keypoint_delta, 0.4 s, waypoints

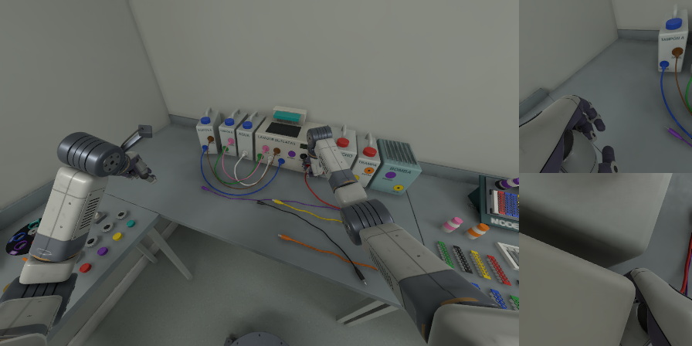R 213 542 603, -43 79 43, 71 59 -37, 0, tips 15 39 105, 18 61 107, 6 45 63, -10 43 56, -22 42 51. L -342 385 399, 22 95 20, 67 0 -74, 12, tips 17 -28 106, 17 -67 108, 6 -43 74, -10 -40 66, -21 -39 60. Base. Head 0 43. Camera 581, 0 68 73, 100 0 0

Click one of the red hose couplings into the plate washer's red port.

R501498508499501501506505497t506524481i507470477m500500500r500500500l501500500 L500501502503500496497500503t500500500i500500500m500500499r500500499l500500500 B500500500
